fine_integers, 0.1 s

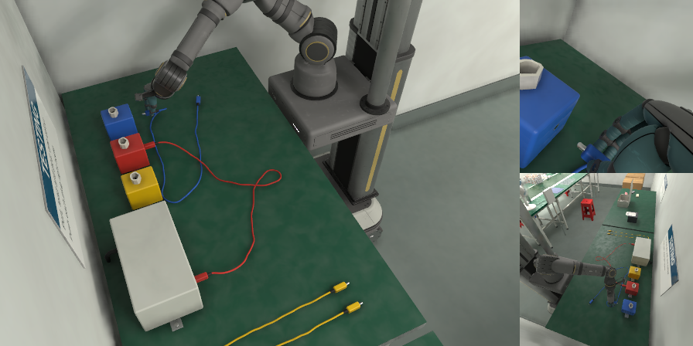R 561 -70 47, 25 0 -97, 1 -100 0, 8, tips 12 28 104, 17 49 105, 3 49 105. Base. Camera 653 960 940, -25 -59 -77, -92 40 -1
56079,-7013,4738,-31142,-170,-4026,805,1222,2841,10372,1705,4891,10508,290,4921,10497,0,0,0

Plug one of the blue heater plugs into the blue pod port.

57966,-7065,4702,-31145,-265,-3916,0,1322,4141,9972,1662,3900,10094,390,4321,10197,0,1,0
